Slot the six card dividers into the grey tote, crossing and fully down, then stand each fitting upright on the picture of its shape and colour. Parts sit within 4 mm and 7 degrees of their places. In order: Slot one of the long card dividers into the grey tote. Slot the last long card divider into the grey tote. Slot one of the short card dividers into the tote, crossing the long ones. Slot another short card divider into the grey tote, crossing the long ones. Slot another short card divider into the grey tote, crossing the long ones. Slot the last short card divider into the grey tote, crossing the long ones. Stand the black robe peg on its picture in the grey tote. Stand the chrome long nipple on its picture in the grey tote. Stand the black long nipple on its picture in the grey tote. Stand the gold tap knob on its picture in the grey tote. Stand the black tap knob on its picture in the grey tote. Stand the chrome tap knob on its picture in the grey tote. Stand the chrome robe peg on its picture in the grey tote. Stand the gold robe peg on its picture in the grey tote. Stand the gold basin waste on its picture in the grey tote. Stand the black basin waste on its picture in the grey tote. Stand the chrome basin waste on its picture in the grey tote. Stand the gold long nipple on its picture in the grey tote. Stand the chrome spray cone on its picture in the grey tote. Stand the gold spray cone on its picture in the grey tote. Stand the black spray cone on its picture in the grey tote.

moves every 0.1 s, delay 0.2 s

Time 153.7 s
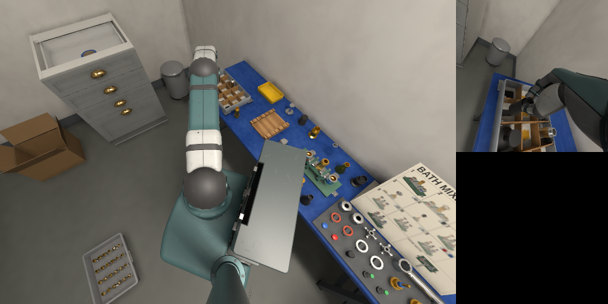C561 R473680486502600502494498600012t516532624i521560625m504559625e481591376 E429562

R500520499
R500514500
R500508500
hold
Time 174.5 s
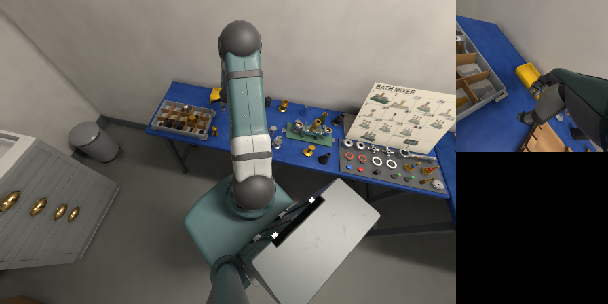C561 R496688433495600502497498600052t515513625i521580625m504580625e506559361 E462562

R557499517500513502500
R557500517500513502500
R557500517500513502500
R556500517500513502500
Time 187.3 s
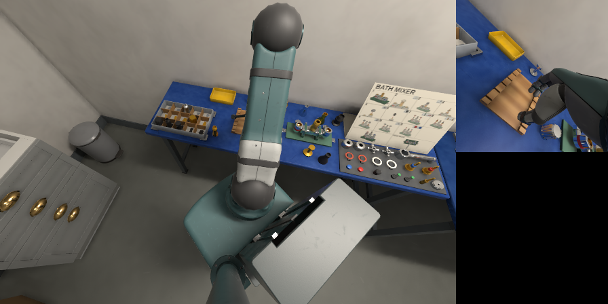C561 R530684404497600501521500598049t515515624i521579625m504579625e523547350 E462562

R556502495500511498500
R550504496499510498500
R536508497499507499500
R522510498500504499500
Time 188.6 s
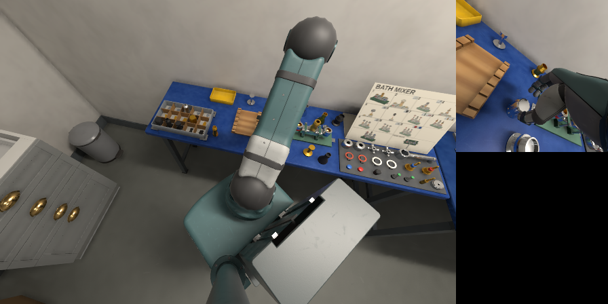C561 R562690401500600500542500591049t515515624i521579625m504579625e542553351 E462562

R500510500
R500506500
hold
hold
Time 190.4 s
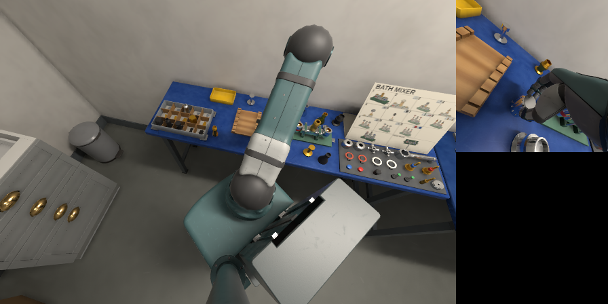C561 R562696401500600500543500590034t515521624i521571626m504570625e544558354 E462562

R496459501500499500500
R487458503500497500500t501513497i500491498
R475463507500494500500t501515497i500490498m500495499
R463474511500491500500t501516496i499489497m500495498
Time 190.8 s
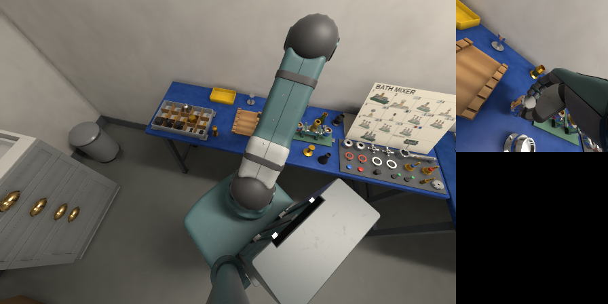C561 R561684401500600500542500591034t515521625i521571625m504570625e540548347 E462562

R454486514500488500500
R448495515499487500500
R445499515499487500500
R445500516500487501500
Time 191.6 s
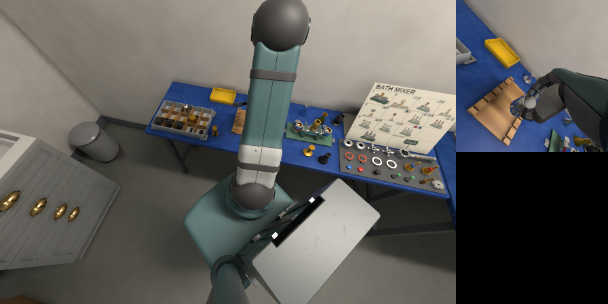C561 R525672412501600500511500599033t515522624i521570625m504569625e521541344 E462562

R444500515500488501500
R444500515500488501500
R444499515500489501500
R444499515500490501500
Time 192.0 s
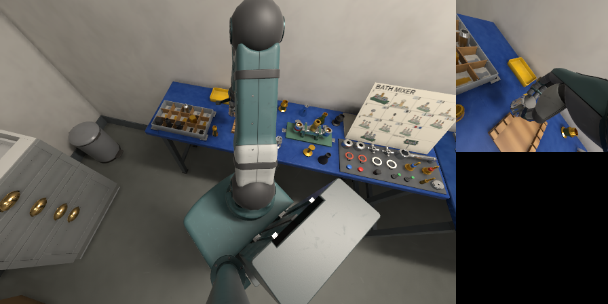C561 R503672418501600500493500600033t515522624i521570625m504569625e511543347 E462562

R445500515500490500500
R445500515501490500500
R445500514501490500500
R445500514500491501500
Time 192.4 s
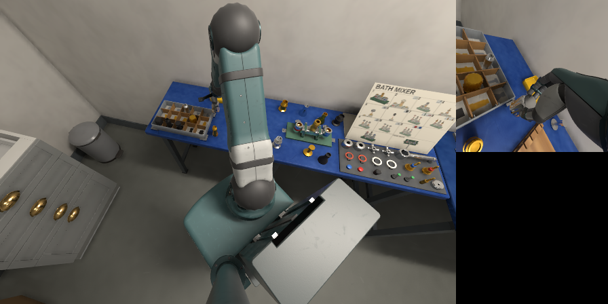C561 R480672425500600499477501597033t515522624i521570625m504569625e501547350 E462562

R445499515500492501500
R446499515500492501500
R446499514501492500500
R447501513501492500500
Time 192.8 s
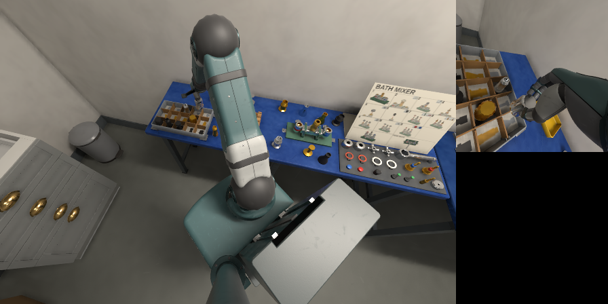C561 R460672431500600500466500594033t515522624i521570625m504569625e492553353 E462562

R448503513500493501500
R454508512500495501500
R463515510501496501500
R475520506501497500500
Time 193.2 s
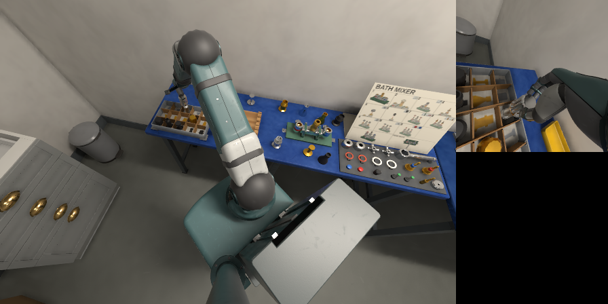C561 R435673438501600500454500589033t515522624i521570625m504569625e482562356 E462562

R488520503
R496515500
R499507500
R500501500
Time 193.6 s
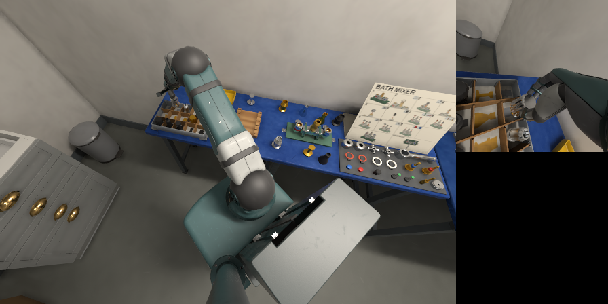C561 R424680441500600500450500587033t515522624i521570625m504569625e476572359 E462562

R501499500500500500500
hold
R501503500
R501509500
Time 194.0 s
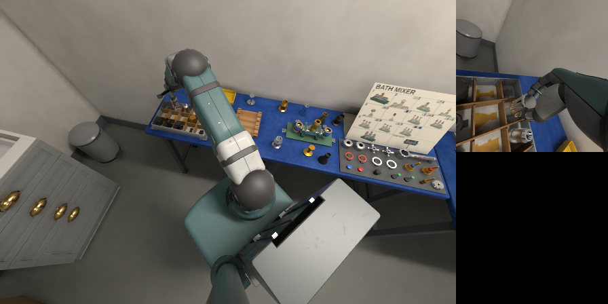C561 R424682441500600500450500587033t515522624i521570625m504569625e476573359 E462562

R501515500501500501500
R501519500
R501520500
R501519500500500500500
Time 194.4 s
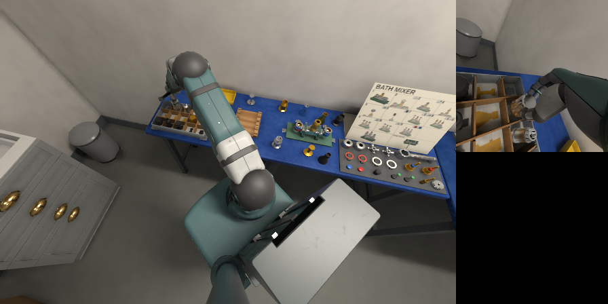C561 R424686441500600501450499587033t515522624i521570625m504569625e475576360 E462562

R500515500
R500510499
R500505500
R500502500
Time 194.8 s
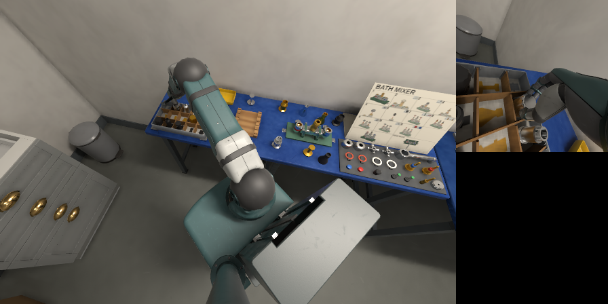C561 R424694441500600501450499587033t515522624i521570625m504569625e474581362 E462562

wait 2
R500501500t501508498i500495499m500498499
Rt501500500i500499500m500499500
Rt500498500i500502500m500502500
Rt500496500i500504500m500504500
Rt500494500i500507500m500509500
Ri500506500m500510500
Rt500497500m500510501
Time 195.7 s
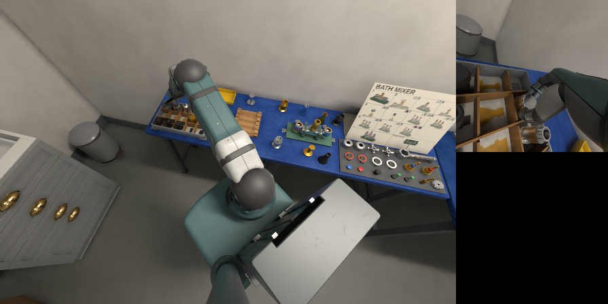C561 R424695441500600501450499587037t515519624i521572625m504571625e474582362 E462562

Rt500499500i500503500m500508501
Ri500501500m500508502
R500501500
hold
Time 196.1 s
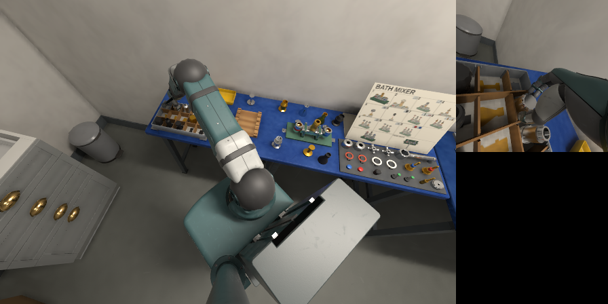C561 R424695441500600501450499587047t515515624i521578625m504577624e474582362 E462562

hold
R503490500499501500500
R509478501499502500500m500502501
R522471504499504500500m500498500
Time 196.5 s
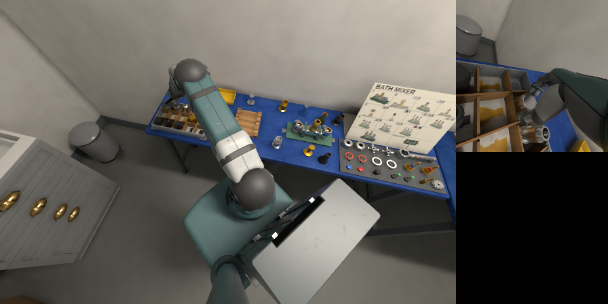C561 R424695442499600501450498587051t515514624i521579625m504581625e474582362 E462562

R535474505499507501500m500496499
R545481507499509502500
R550489509499511502500m500498500
R552494509499511502500m500499500
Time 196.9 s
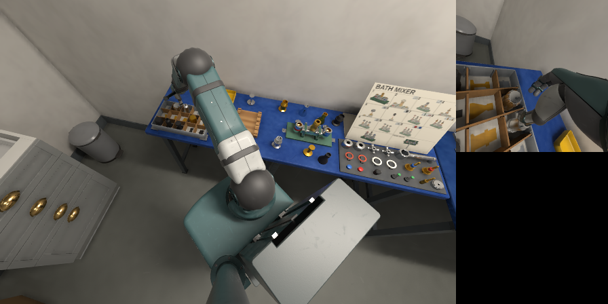C561 R433685443499600500456499590051t515514624i521579625m504581625e479572361 E462562

R553498509499511501500
R555499509499512501500
R556500510499512502500
R556500509500512502500
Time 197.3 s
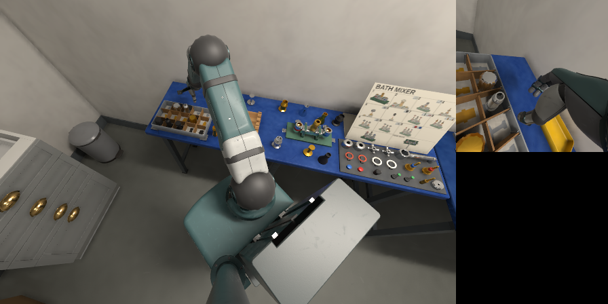C561 R454682446496600500471499596050t515514624i521579625m504579625e489566362 E462562

R555500509500512502500
R555500509500512501500
R556500509499512501500
R556500509499512502500
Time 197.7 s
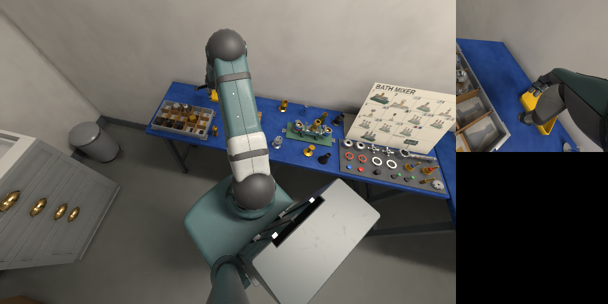C561 R477681449493600500489499599050t515514624i521579625m504579625e500564363 E462562

R556500509500512502500
R555500508500512502500
R555500508500512502500
R553501508500511501500
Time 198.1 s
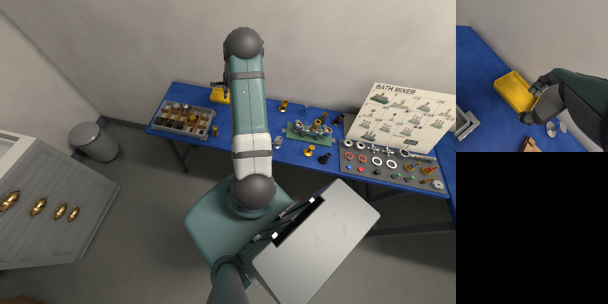C561 R500682453490600501507500600050t515514624i521579625m504579625e510564365 E462562

R550502508501510501500
R546503507501510501500
R542504506500509501500
R531507504500506501500
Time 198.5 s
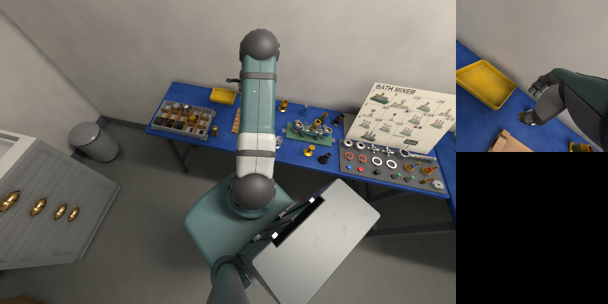C561 R521682456488599503523500597050t515514624i521579625m504579625e520566366 E462562

R520509502500504500500
R509506501
hold
hold
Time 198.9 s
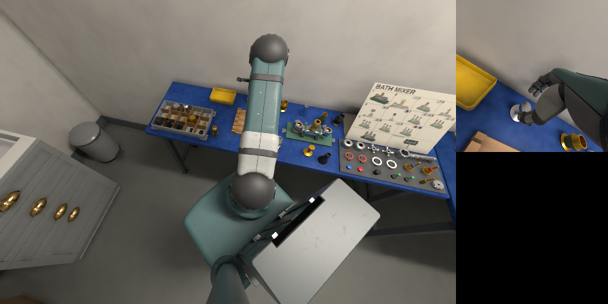C561 R534685458487599504533500595050t515514624i521579625m504579625e526569367 E462562

hold
R503506501500501500500t500505500i500495500m500495500
R505511502
R504515502t500501500i500499500m500500501
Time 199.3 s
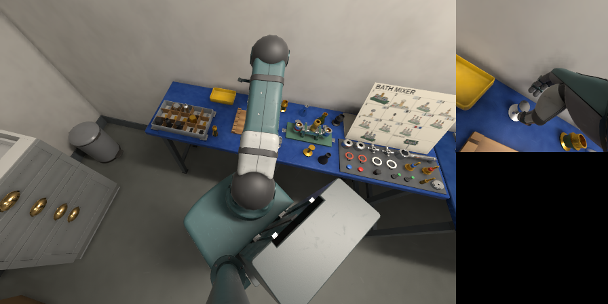C561 R535685458487599505533500594050t515514624i521579625m504579625e526570367 E462562

R501515501t500506500i500497500m500499500
R500513500t500502500i500498500
R500511500t500508499i500494499m500496499
R500506500t500499500i500501500m500499500
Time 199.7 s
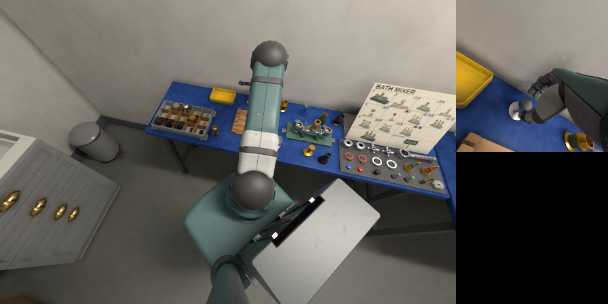C561 R537691459487599504534500594040t515520624i521574625m504576625e527574369 E462562

hold
hold
hold
Rt500504500i500496500m500495500
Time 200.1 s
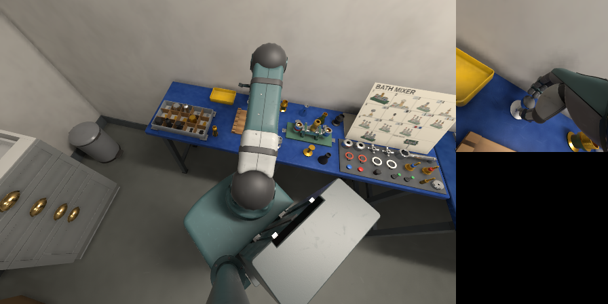C561 R537694459487599505534500594038t515521624i521574625m504574625e528576370 E462562

hold
Rt500504500i500496500m500495500
Rt500504500i500496500m500495500
Ri500496500m500495500
Rt500504500i500496500m500495500
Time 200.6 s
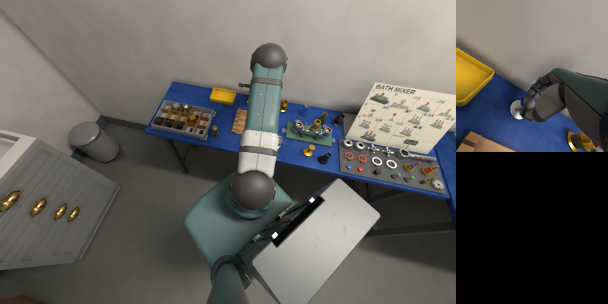C561 R537694459487599505534500594031t515524624i521570625m504569625e528576370 E462562

Rt500504500i500496500m500495500
Rt499500500i501500500m500499500
Rt500506499i500497499m500498499
Rt501512497i499494498m500497498
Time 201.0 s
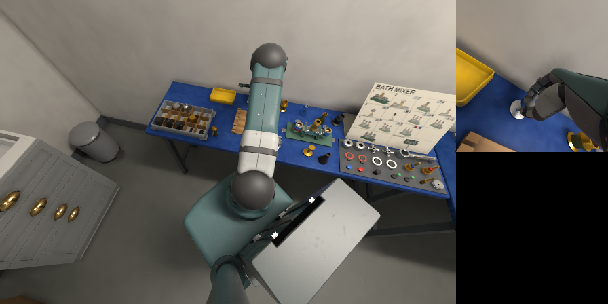C561 R537694459487599505534500594025t515526625i521566625m504565626e528576370 E462562

R500498500t501516495i499491497m500495497
R497488499m500495498
R493476498500499500500t501513497i500492498
R483468495500497500500t501510498i500493499
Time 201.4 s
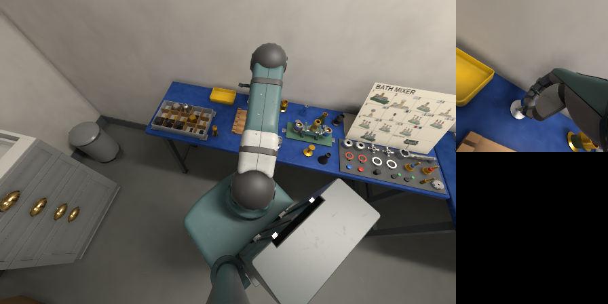C561 R537694459487599504534500594023t515527624i521566625m504565625e528576370 E462562

R472468491500496500500t501511498
R461475488500494500500t501513497i499492498
R454484486500492500500t501515496i499491497m501494498
R451492485500491500500i499490497
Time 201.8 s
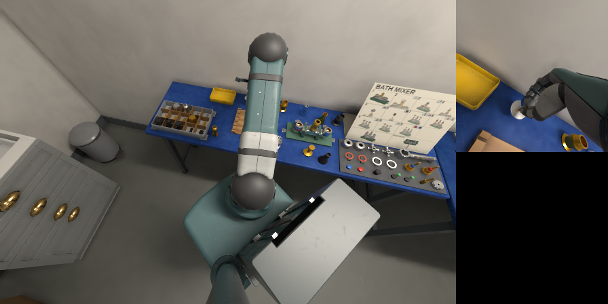C561 R530682457487599504530500595022t515527624i521565625m504564625e524567366 E462562

R449496485500491500500
R447498485500491500500m500494498
R447499484500491500500
R447500484499491500500
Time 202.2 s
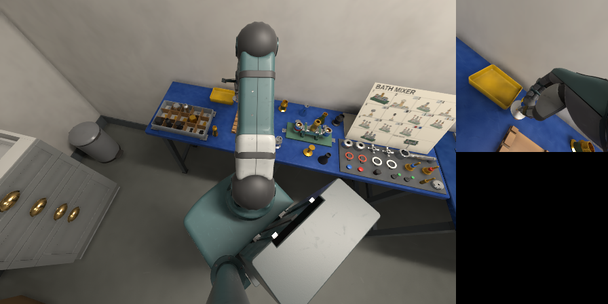C561 R513678451487599503520499598022t515528624i521565625m504564625e515560362 E462562

R447500484499490500500
R447500484500490500500
R447499485500491501500
R449500485500491501500
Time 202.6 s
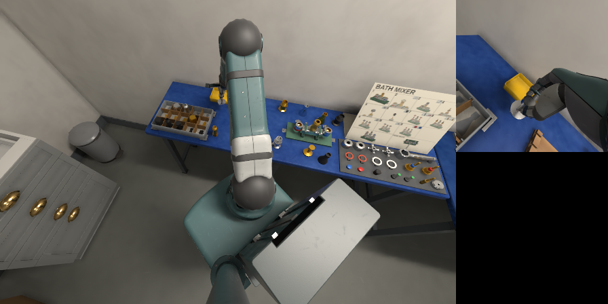C561 R488678444487599501504500600022t515528624i521565625m504564625e505557360 E462562

R452501485500491500500
R456502486500492500500
R460502488500493500500
R470504491500494500500
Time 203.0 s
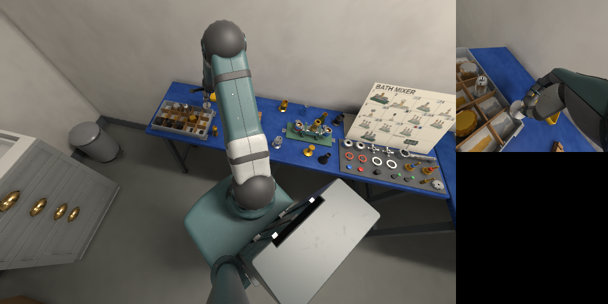C561 R470678439486599499492500600022t515528624i521565625m504564625e496557358 E462562

R480506494500496500500
R490504497
R496501499
hold
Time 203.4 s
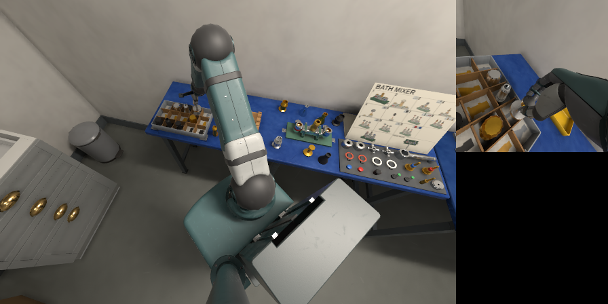C561 R455680434487599498482500598022t515528624i521565625m504564625e490559357 E462562

hold
R500508500
R501518500
R501525500
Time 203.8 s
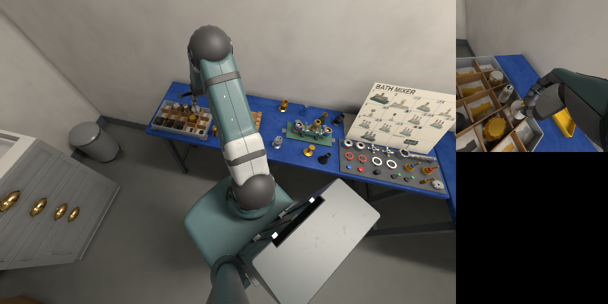C561 R454680434486599498481500598022t515528624i521565625m504564625e489559357 E462562

R501526500
R500520499
R500513499
R500506500
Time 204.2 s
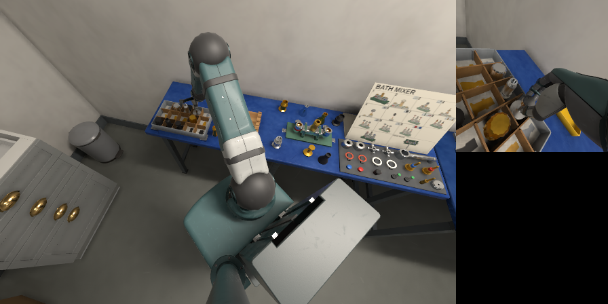C561 R454689434486599498481500598022t515528624i521565625m504564625e488565361 E462562

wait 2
R501501500t500512497i500493498m500496499
Rt500504499i500498499m500499499
R500501500t500499500i500501500m500501500
Rt500497500i500503500m500503500
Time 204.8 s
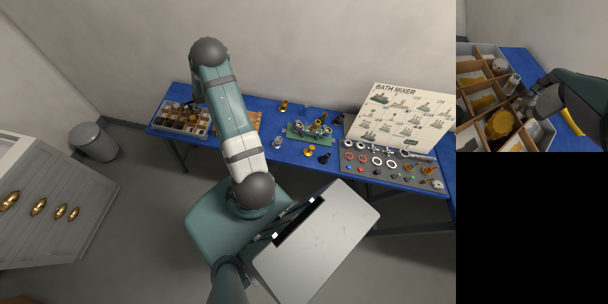C561 R454693434486599498482500598022t515527624i521565625m504564625e488568362 E462562

Rt500495500i500505500m500505500
Rt500493500i500508500m500509500
Rt500495500i500505500m500506500
Rt500498500
hold
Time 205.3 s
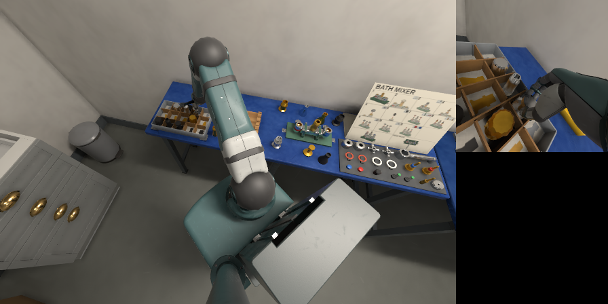C561 R454693434486599498481500598033t515522624i521571625m504570625e488568362 E462562

hold
R507488497500501500500t500499500i500501500m500501500
R516478493500502500500
R531480487500503499500
R544488482500505499500
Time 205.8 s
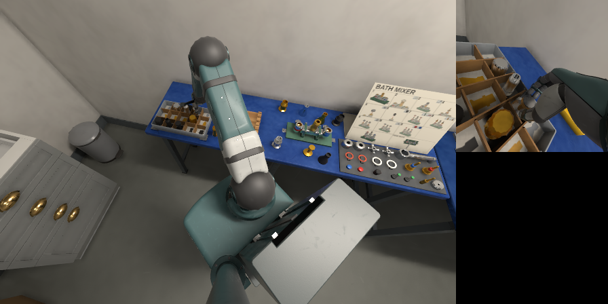C561 R455691433486599498482500598039t515520624i521574625m504573625e488566361 E462562

R550495480500507499500
R553498479500507498500
R554500478499508498500
R554500478499508498500
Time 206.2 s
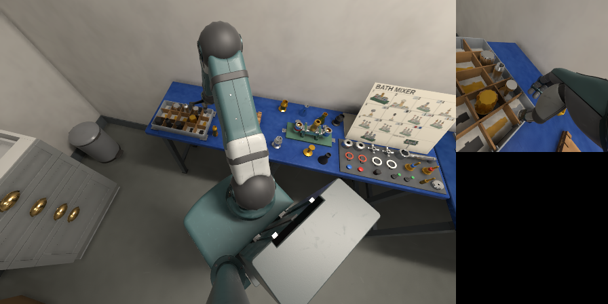C561 R471685427487599500489499599040t515519624i521574625m504574625e496557357 E462562

R555500478500509498500
R555500478500509498500
R555501478499510498500
R555500479499510498500
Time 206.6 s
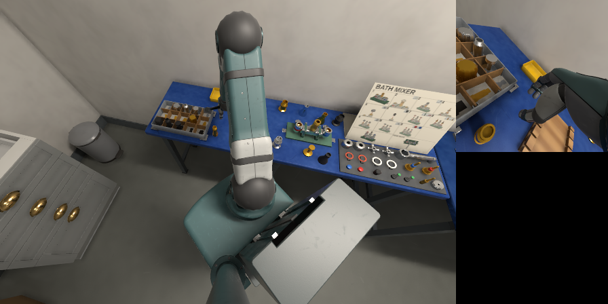C561 R491685418489599500499500600040t515519624i521574625m504574625e507551355 E462562

R555500479500511498500
R555500478500512498500
R555500478499512498500
R555500478499512498500
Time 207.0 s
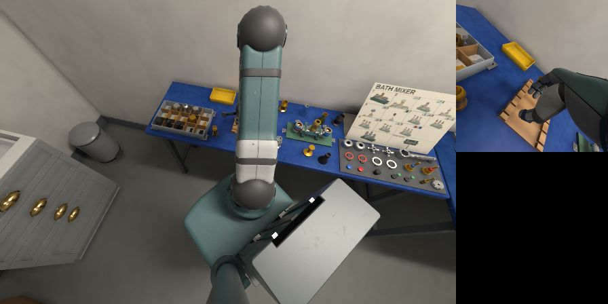C561 R516685407492600502516499599040t515519624i521574625m504574625e518549353 E462562

R556501478499513498500
R556501478499513498500
R556500478499513498500
R556500477499513498500
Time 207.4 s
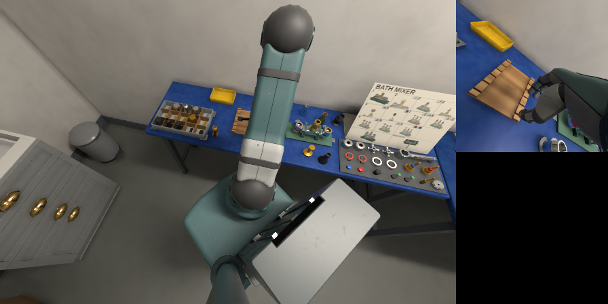C561 R538685398494600502534500594040t515519624i521574625m504574625e530547349 E462562

R556500477499514498500
R556500477499514498500
R556500478499513498500
R556500477499513498500
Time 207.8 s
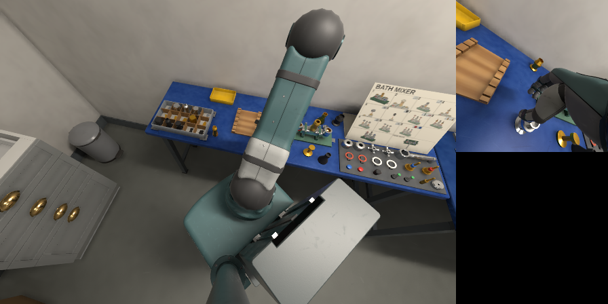C561 R560685389496600502552500586040t515519624i521574625m504574625e542547344 E462562

R556499477499513498500
R556499477499512499500
R553500478499511499500
R548500480499509499500
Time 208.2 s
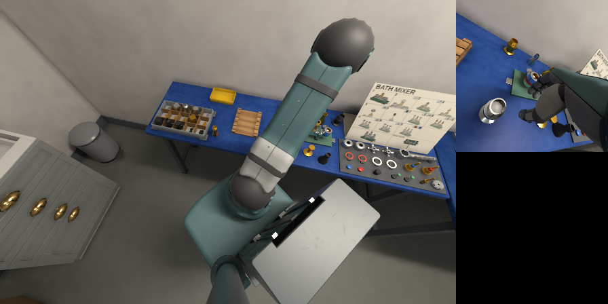C561 R583685379498600502567500574040t515519624i521574625m504574625e553547337 E462562

R537500484499507499500
R525500489499505499500
R513500494
R505500497
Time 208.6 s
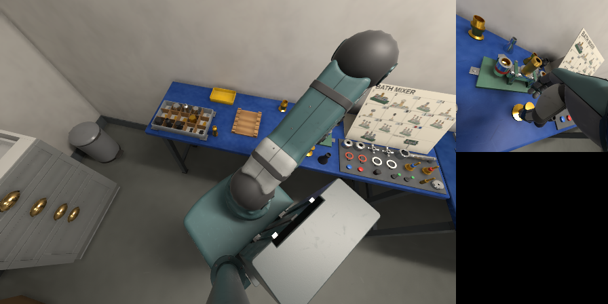C561 R602685371499600500577500564040t515519624i521574625m504574625e561549332 E462562

hold
hold
R502505498
R504511497500501500500
